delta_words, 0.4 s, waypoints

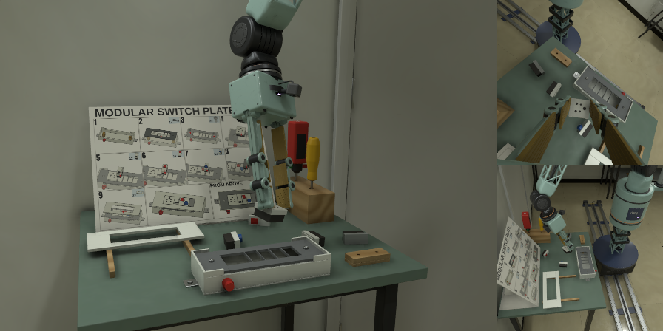R 53 237 852, 11 91 -40, -66 -23 -72, 49. Camera 344, 0 20 98, 100 -1 0

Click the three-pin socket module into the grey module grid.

R left 14 up 6 near 33 tipnear 6 cw 26 tipleft 2 close 10
